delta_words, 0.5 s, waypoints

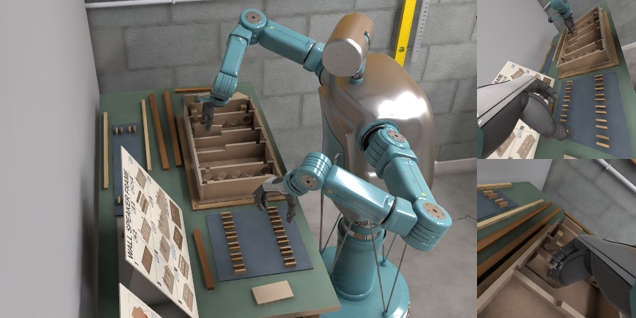R -98 1128 1658, -12 98 -14, -22 11 97, 3, tips 16 39 124, 23 56 125, 4 57 125. L 104 1025 1115, 0 100 0, 78 0 -63, 66, tips 15 -7 125, 21 -87 126, 4 -87 125. Base. Camera 1197, 0 61 79, 100 -1 0

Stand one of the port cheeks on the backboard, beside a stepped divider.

R left 5 down 11 cw 2 tipright 1 close 3t504533482i497479489m501487494 L right 0 tipaway 0 open 1t500500500i500500500m500500500 B500500500
